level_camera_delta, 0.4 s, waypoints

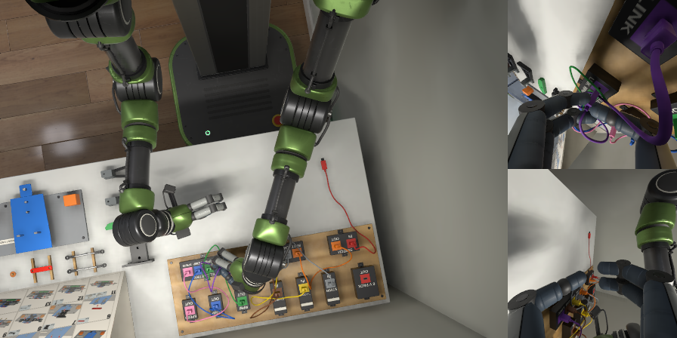R -69 1286 15, 89 33 31, 27 -94 22, 14, tips 0 -16 130, 12 15 130, -12 15 130. L -84 1349 -150, -63 78 5, 44 41 -80, 0, tips 0 5 127, 12 -11 132, -12 0 127. Base. Camera 1401, 0 100 8, 100 0 0

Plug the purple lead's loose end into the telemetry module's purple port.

R500500500500500500501t500501500i500500500m500500501 L499504500500500498501t500491494i500513492m500503499 B500500500
